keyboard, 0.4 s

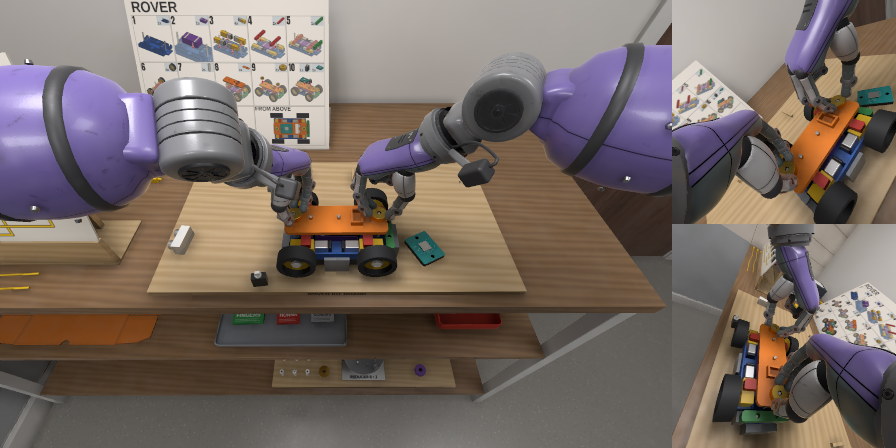R 66 350 323, 1 100 0, -91 1 42, 16, tips 15 30 124, 24 61 126, 6 61 125, -10 40 60. L -64 350 321, -1 100 0, -39 -1 -92, 17, tips 16 -30 124, 24 -61 125, 6 -62 125, -10 -40 60. Base. Head 0 50. Camera 1254, 0 77 64, 100 0 0

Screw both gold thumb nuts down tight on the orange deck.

R> f1 e36 x15 thumb 0 0 -1 middle 0 -1 0 ring 0 1 -1 L> f1 s1 e36 x15 ring 0 -1 -1
